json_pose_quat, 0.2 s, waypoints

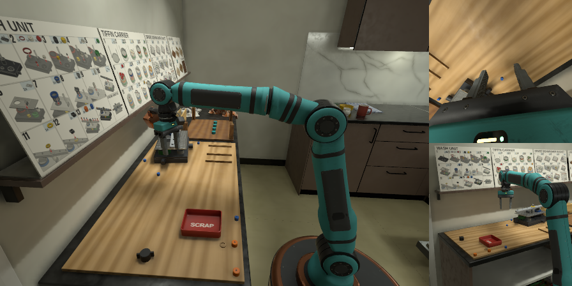R 755 -134 192, -6 4 -100, 52 85 0, 57. Camera 574 646 579, 1 -91 -42, -100 -2 2
{"arm": {"position": [0.755, -0.134, 0.192], "rotation": [0.033, -0.271, -0.962, -0.010], "gripper": 0.057}}

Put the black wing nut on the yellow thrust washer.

{"arm": {"position": [0.754, -0.063, 0.186], "rotation": [0.043, -0.199, -0.979, -0.011]}}
